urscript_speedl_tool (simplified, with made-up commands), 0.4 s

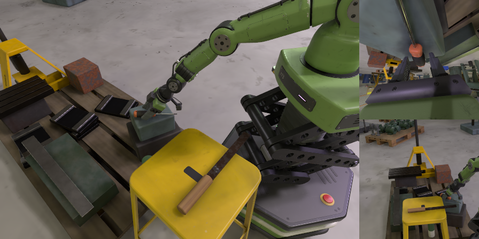R -166 675 723, -65 76 8, 4 14 -99, 50. Camera 1056, -1 71 71, 100 2 0

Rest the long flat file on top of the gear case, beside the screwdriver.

speedl(in_tool([-0.026, 0.004, -0.103, -0.01, 0.01, -0.02]), a=5)
rq_move(118)
